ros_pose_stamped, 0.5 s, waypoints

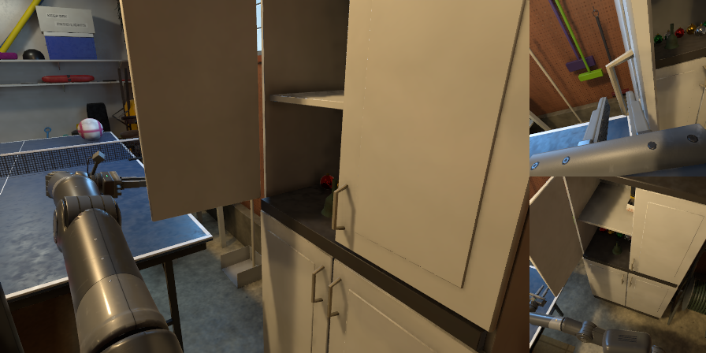R 211 809 1027, 99 0 -16, 0 -100 0, 27. Camera 34 -214 1362, 50 80 -32, 85 -53 -2
pose: {position: {x: 0.2106, y: 0.8090, z: 1.0273}, orientation: {x: -0.762, y: 0.000, z: -0.648, w: 0.002}}
gripper: {position: 0.0273}

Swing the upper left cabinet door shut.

pose: {position: {x: 0.2504, y: 0.8095, z: 1.0210}, orientation: {x: -0.762, y: -0.001, z: -0.647, w: 0.003}}
